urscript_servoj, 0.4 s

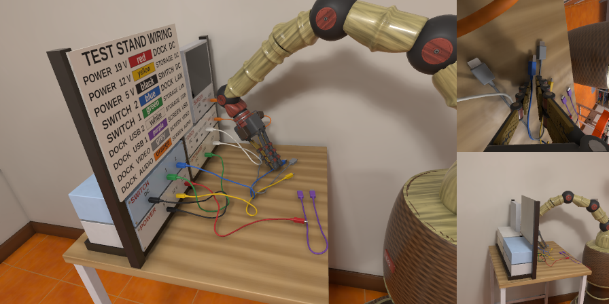R joints 31 41 21 67 0 87 -90, 499 -279 24, -52 32 -79, -68 41 61, 12. Torso joints 115. Base. Camera 515 573 549, 14 -87 -48, -99 -10 -10
servoj([0.5421, 0.7191, 0.3700, 1.1771, 0.0067, 1.5222, -1.5726])
rq_move(232)
set_torso([0.115])
set_base([0.000, 0.000, 0.0000])

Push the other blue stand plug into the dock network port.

servoj([0.5843, 0.6936, 0.3721, 1.1907, 0.0814, 1.5017, -1.5078])
rq_move(216)
set_base([0.000, 0.000, -0.0001])
